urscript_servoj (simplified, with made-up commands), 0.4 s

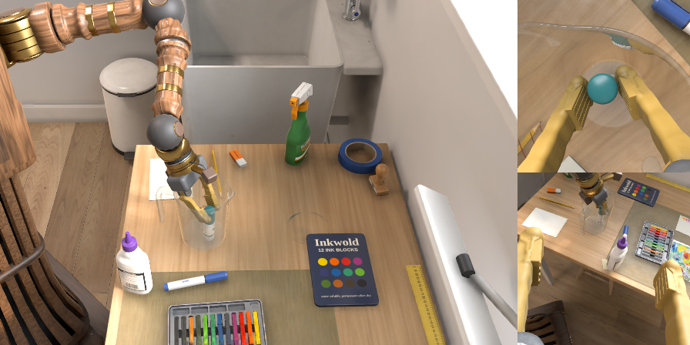R joints 136 52 74 132 104 29 30, 376 -29 399, 37 79 -49, 87 -48 -11, 100. L joints 109 51 54 105 68 58 77, 544 319 96, 42 13 -90, 28 -96 -1, 23. Torso joints 330. Camera 1199 -274 1062, -47 54 -69, 74 68 3
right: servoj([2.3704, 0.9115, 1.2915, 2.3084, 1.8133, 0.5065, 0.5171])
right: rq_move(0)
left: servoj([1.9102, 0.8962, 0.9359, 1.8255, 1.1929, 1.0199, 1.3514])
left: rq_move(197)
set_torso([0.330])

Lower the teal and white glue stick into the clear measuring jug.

left: servoj([1.9074, 0.8955, 0.9345, 1.8270, 1.1883, 1.0172, 1.3564])
left: rq_move(161)
